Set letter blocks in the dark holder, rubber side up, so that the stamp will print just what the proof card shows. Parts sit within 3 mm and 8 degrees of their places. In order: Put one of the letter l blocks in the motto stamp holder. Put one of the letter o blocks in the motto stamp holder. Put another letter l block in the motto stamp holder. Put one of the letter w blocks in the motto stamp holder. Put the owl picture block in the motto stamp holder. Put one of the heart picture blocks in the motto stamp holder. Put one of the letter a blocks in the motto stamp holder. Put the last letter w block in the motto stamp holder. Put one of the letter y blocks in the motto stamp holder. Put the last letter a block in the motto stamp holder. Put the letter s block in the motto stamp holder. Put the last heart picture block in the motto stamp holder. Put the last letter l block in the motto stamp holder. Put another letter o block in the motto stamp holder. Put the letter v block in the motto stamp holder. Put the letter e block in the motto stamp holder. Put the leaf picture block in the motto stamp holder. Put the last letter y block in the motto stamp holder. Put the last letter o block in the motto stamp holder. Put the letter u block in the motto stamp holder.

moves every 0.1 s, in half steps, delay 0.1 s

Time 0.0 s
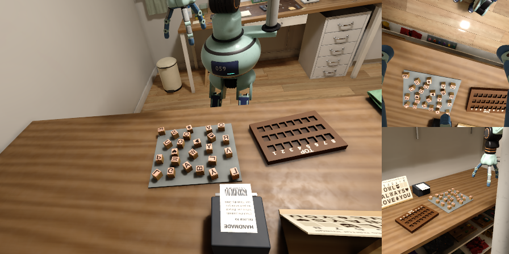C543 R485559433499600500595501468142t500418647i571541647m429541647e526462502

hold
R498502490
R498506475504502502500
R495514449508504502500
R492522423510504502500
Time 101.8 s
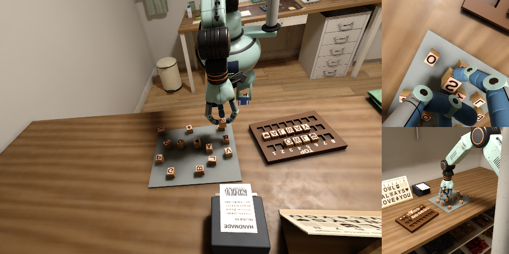C543 R513611371500600499515499401030t500528602i517510646m482509647e522496440

R615498485500420500500
R618498484498418499500
R616498483498418499500
R616498483498420499500
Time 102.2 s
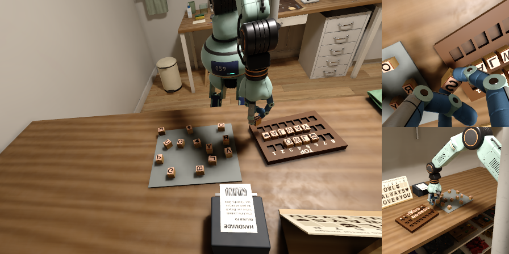C543 R535611368500600499565499424030t500528603i517510646m482509647e531497439

R618502484498420499500
R615504485498420499500
R611510485497420501500
R601516487496428500500
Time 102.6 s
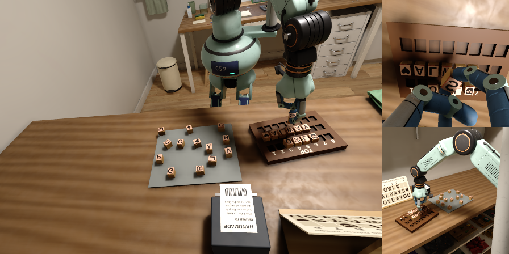C543 R564611363501600498599499483030t500528602i517510646m482509647e546504436

R566522491498450499500
R531524495498472499500
R512516497499488497500
hold
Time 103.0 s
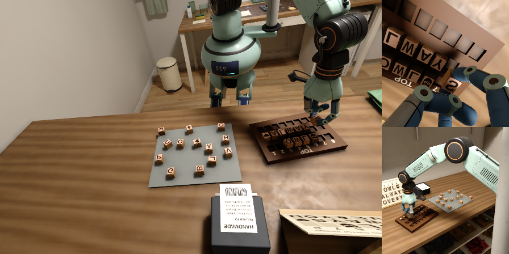C543 R577615362501600497599499515030t500528602i517510646m482509647e551509434

R499500502500500500500
hold
hold
R497504503
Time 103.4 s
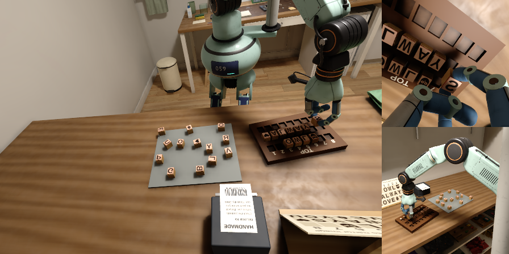C543 R577616362502600497599499517030t500528602i517510646m482509647e552509434

R494508508497502501500
R495512506
R498514504
R498516499
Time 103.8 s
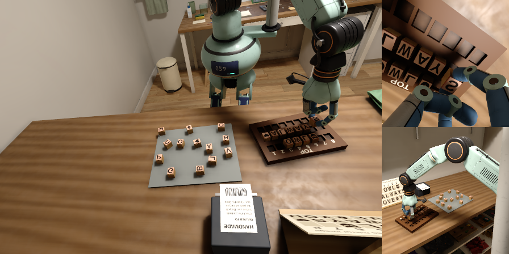C543 R576618363501600496599500516030t500528602i517510646m482509647e551509434

R500516500
R500516500
R500516500
R498514499
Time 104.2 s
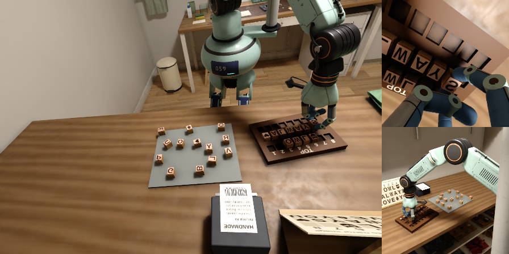C543 R576622363501600496599500516030t500528603i517510646m482509647e552511433

R498512499
hold
R500502500
hold
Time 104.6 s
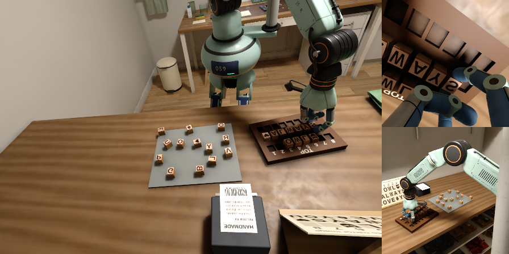C543 R576624363501600496599499516030t500528602i517510646m482510647e552512433

hold
Ri506503500m492505500
Ri510506500m490506499
Ri509505499
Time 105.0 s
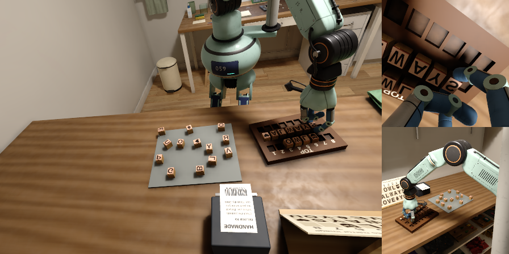C543 R576624363501600496599499516031t500528603i518511646m481510647e552512433

Ri506504500m493503500
Ri500500501m499500500
Ri497498501m502499501
Rm503499500
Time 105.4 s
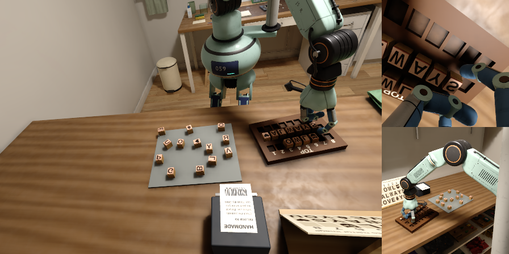C543 R576624363501600496599500516044t500528602i526516646m472515646e552512433

hold
hold
hold
R498482499502502501500
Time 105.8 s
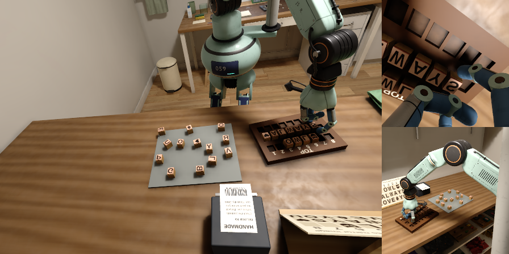C543 R576624363501600496599500516040t500528602i523514647m475515646e552512433

R489466499502506501500
R453464500500524500500
R412470499501544498500
R389478497501552498500
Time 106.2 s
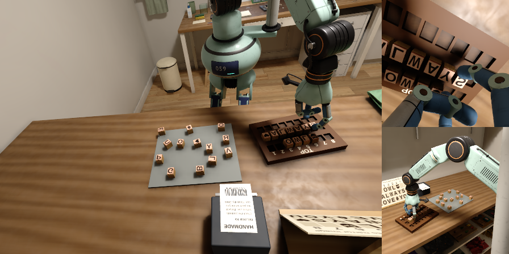C543 R566617363501600497600499498040t500528603i523514647m475515646e546506435

R382486498503554499500
R382490498503556499500
R384492499502556501500
R382494498502554501500
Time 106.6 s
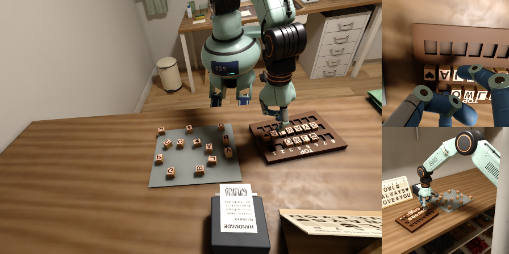C543 R540614362501600497590498457040t500528602i523514647m475515646e533502435

R382494498502554501500
R382494498502556501500
R382496498502556501500
R383498496502554501500
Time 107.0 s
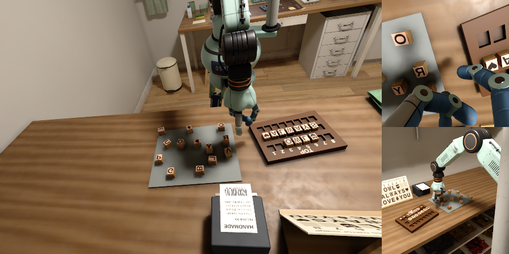C543 R516613362500600498568499427040t500528603i523514647m475515646e524502436

R382500498502554501500
R388504499502552501500
R397508498502548501500
R426514499502536501500
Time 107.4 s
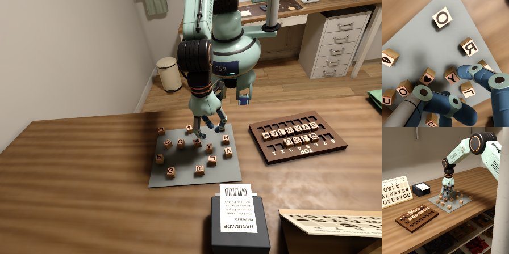C543 R488613362500600500530500404040t500528602i523514647m475515646e509508435

R457516498500522500500
R483510499499510502500
R496502500
hold
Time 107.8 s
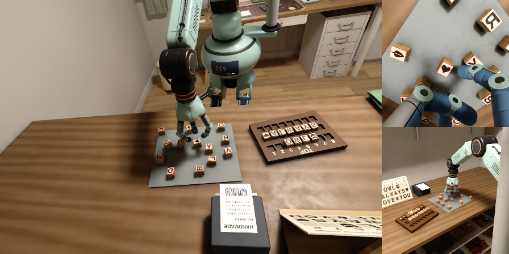C543 R482616362500600500519500402040t500528602i523514647m475515646e506510434

R500500500500500500500
R500502500
R498514508
R498528514
R498532514
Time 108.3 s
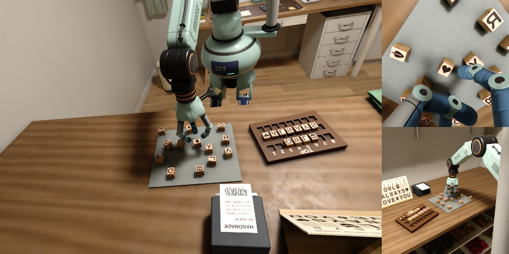C543 R482618363500600500519500402040t500528603i523514647m475515646e505511434

R498530508
R498528504500502500500
R500524500
R500512500
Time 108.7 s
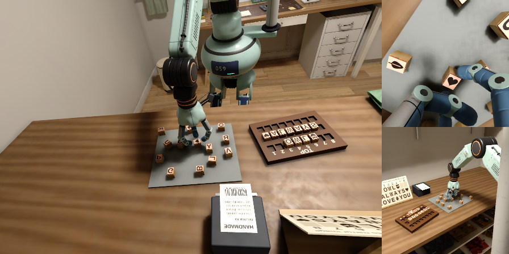C543 R482624365500600500518500402040t500528602i523514647m475515646e505513433

hold
hold
hold
Ri494496500m509495500
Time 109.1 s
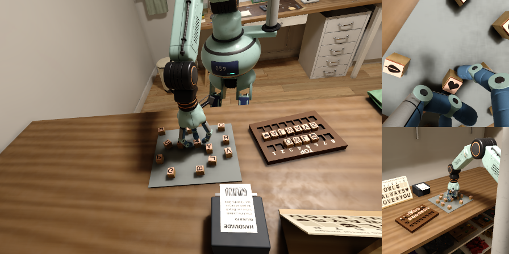C543 R482625365500600500518500402040t500528603i523514647m475515646e504513433

hold
hold
hold
Ri495498499m504498499
Ri493498499m506497499
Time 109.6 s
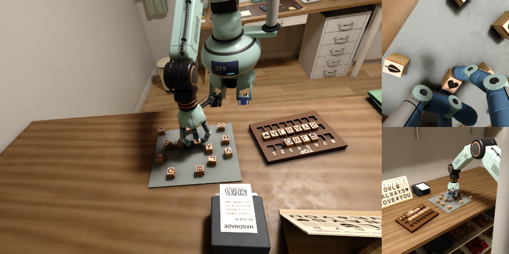C543 R482625365500600500518500402032t500528602i519510647m481510647e504513433

Ri491497498m508497498
Ri490498498m509498498
Ri489498497m511498497
Ri489499495m512499496
hold
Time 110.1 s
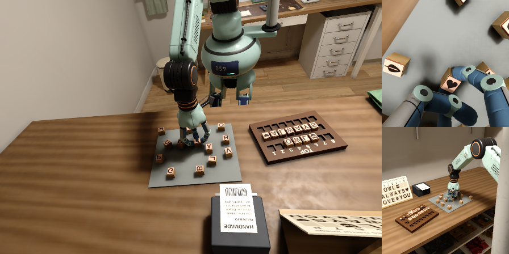C543 R482625365500600500518500402029t500528602i517509648m482509648e504513433

hold
R500482500
R507462499500502500500
R538450500500518500500
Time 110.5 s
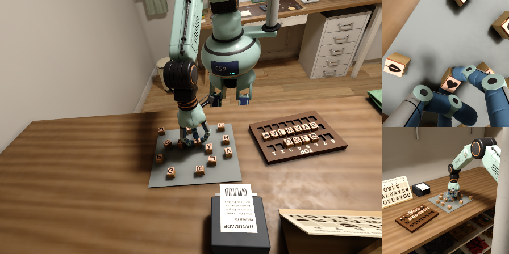C543 R482623365500600500518500402029t500528603i518509647m482509648e505511434

R572450502500534500500
R598462502500544500500
R615476500502552501500
R623486500503554499500
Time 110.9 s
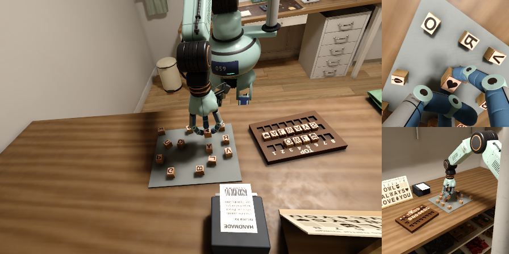C543 R499613365500600500491500400029t500528602i518509647m482509648e516503437

R623492502501554498500
R621494501500554500500
R623494502500554500500
R623494502501554498500
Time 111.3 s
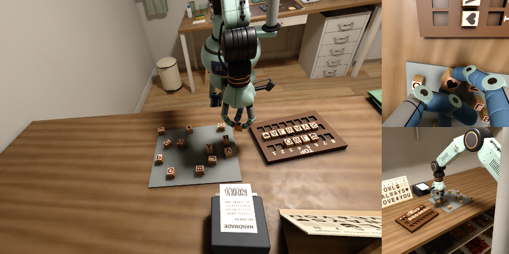C543 R526611365499600500452500412029t500528603i518509647m482509648e529500437

R623496502501554498500
R623498502500554500500
R623500502500554500500
R622502499501554498500
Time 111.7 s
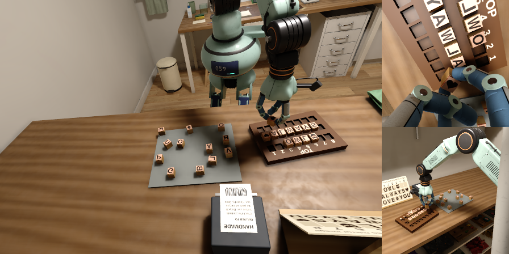C543 R550611365499600500424500435029t500528602i518509647m482509648e538501437

R622502499501554498500
R616510501500550500500
R607516501500546500500
R570522502500534500500
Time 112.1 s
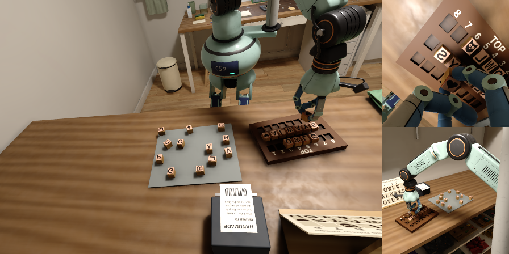C543 R580612365500600501403500474029t500528602i518509647m482509648e555508435

R535524501499520497500
R512516499499508497500
hold
hold
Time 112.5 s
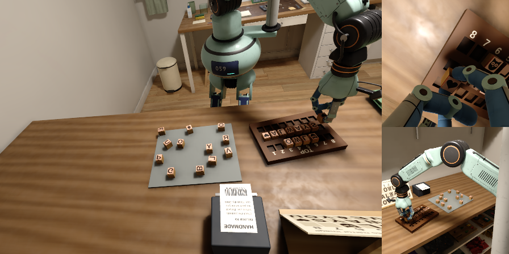C543 R587616365500600500401500487029t500528603i518509647m482509648e557511435

hold
R499510497501498503500
R501520494502498505500
R503522495502498505500
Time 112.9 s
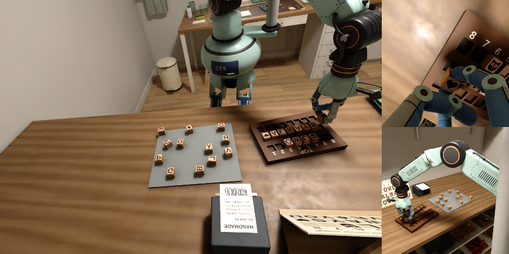C543 R587617365500600501401500486029t500528602i518509647m482509648e558512434

R502518496
R500516500
R500514500
R500514500
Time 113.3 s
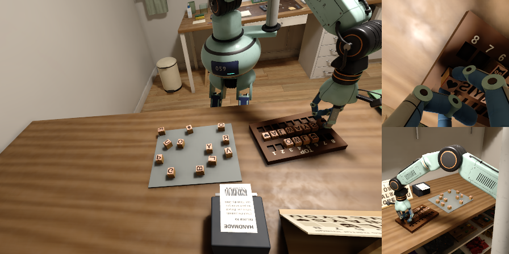C543 R588621364497600502401498485029t500528603i518509647m482509648e559516433

R502512501
hold
R500502500
hold
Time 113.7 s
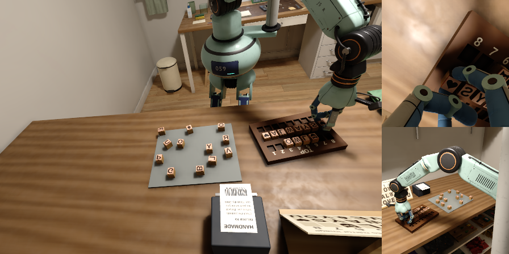C543 R588623364497600501401498485029t500528602i518509647m482509648e559517432

hold
Ri506504500m494504500
Ri510506500m490506500
Ri510505499m490505499
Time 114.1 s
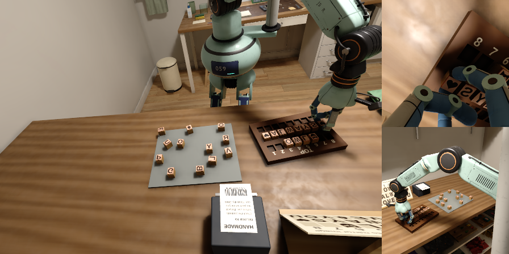C543 R588624364497600501401498485033t500528603i520511647m481510648e559517432

Ri506503500
Ri499500500m500500499
Ri497499500m503499500
Ri496499500m504499500
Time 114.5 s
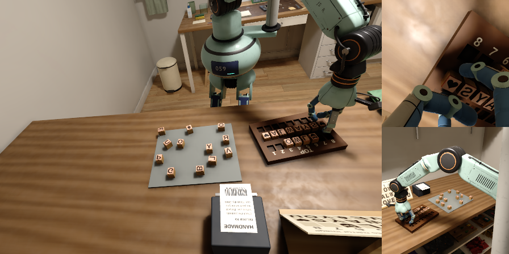C543 R588623364497600501401498485043t500528602i526514647m473514647e559517432

hold
hold
hold
R498482499500498500500
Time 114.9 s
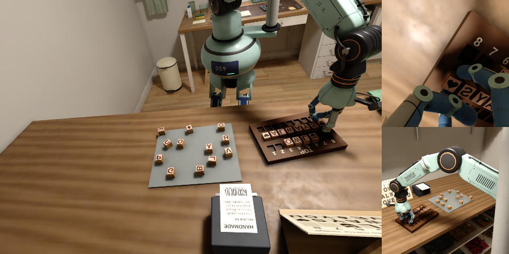C543 R588623364497600501401498485039t500528602i523513647m477513647e559517432

R488466497500494500500
R452466489500480500500
R413472479501466498500
R389480473501458498500
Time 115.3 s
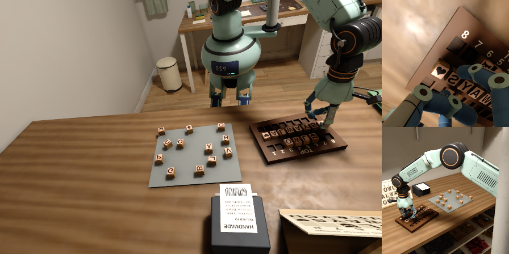C543 R578617362498600501404498471038t500528603i523513647m477513647e553512433

R383486472501456498500
R383490472501456498500
R383490472501456498500
R383494472500456500500
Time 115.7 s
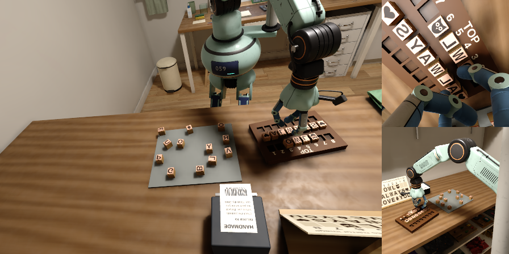C543 R555614356499600501417500444039t500528602i523513647m477513647e543511431

R381496471498456499500
R384496470498456499500
R383496472500454500500
R381498471500454500500
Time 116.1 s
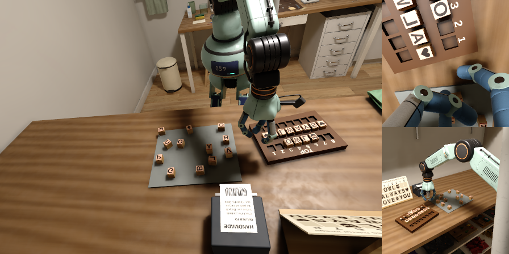C543 R529613350500600500440500420038t500528603i523513647m477513647e530513429

R381500471500456500500
R387504472500456500500
R397508474498460499500
R427514482498472499500
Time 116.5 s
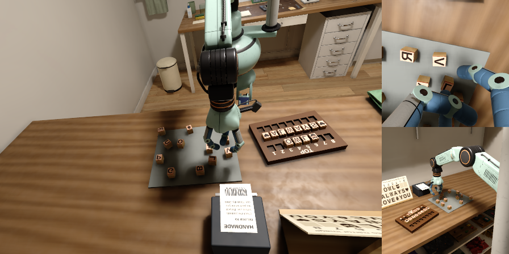C543 R500614344500600500473500404039t500528602i523513647m477513647e515525425

R457516489499482502500
R483510494499490502500
hold
hold
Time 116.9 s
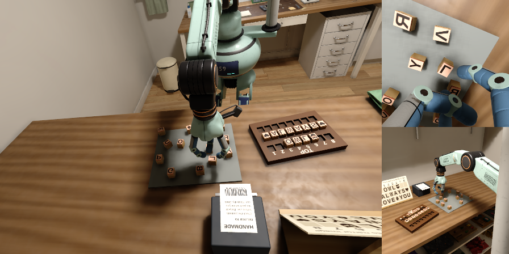C543 R494616342500600500482500402038t500528603i523513647m477513647e512530424

R500514509
R500528515
R500532513
R501528507
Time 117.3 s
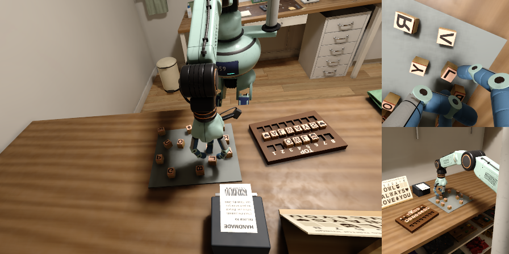C543 R494620344500600500482500402039t500528602i523513647m477513647e512529425

R500526504
R499522502
R500514500
hold
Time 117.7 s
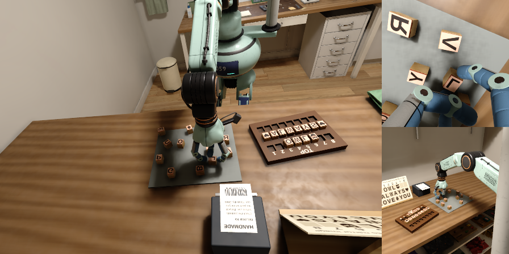C543 R494625345500600500482500402039t500528602i523513647m477513647e511531424

hold
hold
Ri494496500m507497500
hold
hold
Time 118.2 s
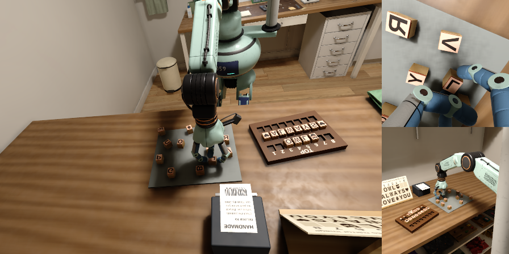C543 R494625345500600500482500402035t500528603i521512647m479512647e512531424

Ri497498500m503498500
Ri495498499m504497499
Ri493498498m506497498
Ri491498498m508497497
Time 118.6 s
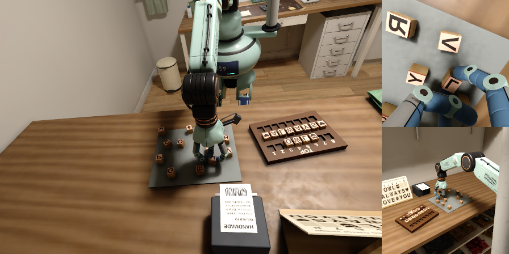C543 R494625345500600500482500402031t500528602i518510647m482509647e512531424

Ri490498497m509498497
Ri489499497m511498496
Ri489499496m512499495
hold
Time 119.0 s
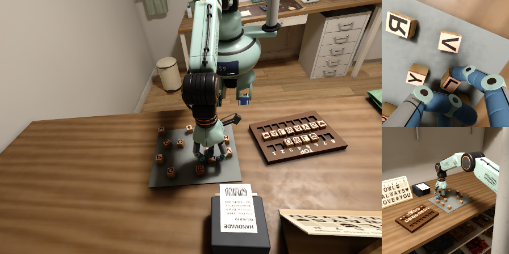C543 R494625345500600500482500402029t500528603i517509647m482509647e512531424

hold
R500484500
R502466501500496500500
R515450509500474500500
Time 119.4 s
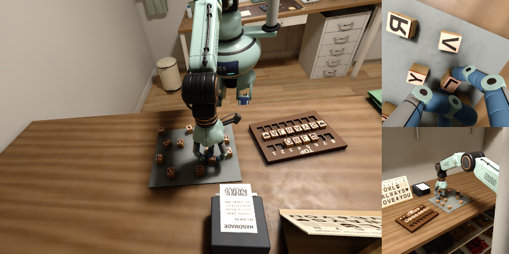C543 R494624345500600500482500402029t500528602i517509647m482508647e512530425

R532446517500450500500
R549456527500430500500
R561474535503420499500
R569484536503416499500
